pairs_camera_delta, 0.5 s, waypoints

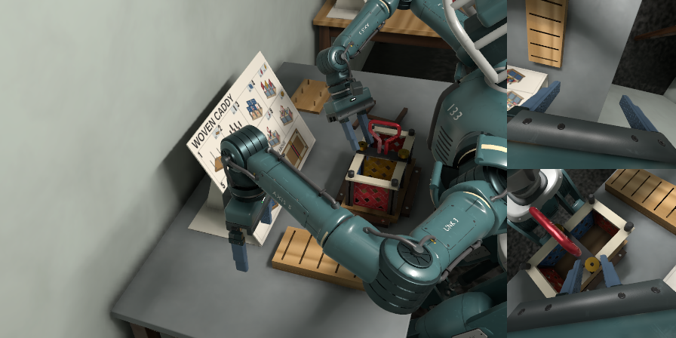R 262 -65 1350, 36 92 14, -84 39 -37, 33. L 2 129 1009, 8 77 63, -36 61 -70, 110. Base. Camera 954, -8 -77 -63

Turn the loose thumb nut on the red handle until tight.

R: position x=+1 y=+2 z=-1 rotation rx=-4.5 ry=-48.4 rz=-39.8 | L: position x=+0 y=+0 z=+0 | base forward=+0 left=+0 turn_left=+0.0
